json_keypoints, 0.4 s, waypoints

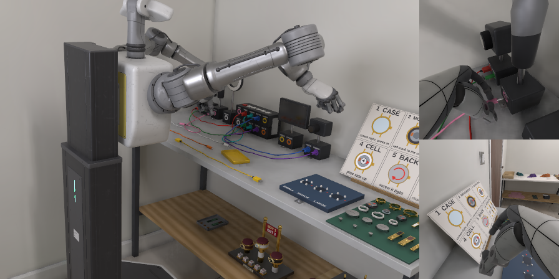R 641 -400 256, 58 0 -82, 0 -100 0, 22, tips 15 24 122, 17 77 124, 7 47 80, -11 44 71. L 715 395 30, 40 1 -92, 2 -100 0, 0, tips 18 -41 122, 24 -60 123, 7 -49 67, -11 -47 60. Base. Camera -718 -1358 655, 60 73 -32, 78 -62 6
{"right": {"points": [571.5, -399.5, 354.0, 641.0, -378.6, 256.1, 641.1, -420.9, 256.3], "thumb": [15.3, 23.8, 122.1], "index": [17.0, 77.2, 123.6], "middle": [7.1, 47.2, 80.0], "ring": [-10.8, 43.7, 71.1]}, "left": {"points": [667.4, 394.5, 140.0, 715.2, 385.3, 29.9, 714.9, 405.3, 29.9], "thumb": [18.1, -41.1, 122.0], "index": [23.6, -59.8, 123.4], "middle": [7.2, -48.7, 66.8], "ring": [-11.2, -47.5, 59.6]}, "base": [0.0, 0.0, 0.000]}

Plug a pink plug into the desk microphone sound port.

{"right": {"points": [571.4, -399.2, 354.2, 640.9, -378.5, 256.4, 640.9, -420.3, 256.5], "thumb": [15.4, 23.7, 122.1], "middle": [7.1, 46.9, 79.5], "ring": [-10.8, 43.8, 71.2]}, "left": {"points": [680.5, 394.9, 146.6, 717.9, 385.7, 32.5, 717.7, 405.9, 32.6], "thumb": [20.1, -57.2, 114.1], "index": [22.1, -45.9, 115.3], "middle": [7.2, -48.6, 66.7], "ring": [-11.2, -47.4, 59.7]}}
